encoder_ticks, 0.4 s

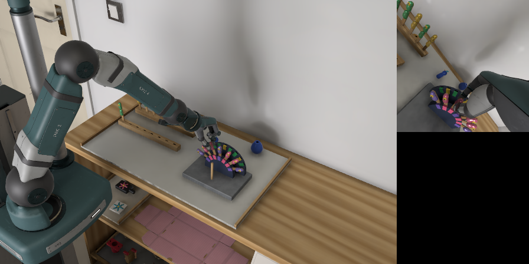R joints -71 25 115 -4 -20, 246 542 130, 25 8 -97, 5 99 10, 1, tips 15 35 125, 16 58 126, 6 44 73. Torso joints 596. Base. Camera 873 -405 1075, -46 64 -62, 81 58 0
1242,2335,3352,1998,1817,1,15,35,125,16,58,126,6,44,73,596,0,0,2048

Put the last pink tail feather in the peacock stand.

1245,2344,3351,1990,1816,1,15,34,125,16,59,126,6,44,73,596,0,0,2048
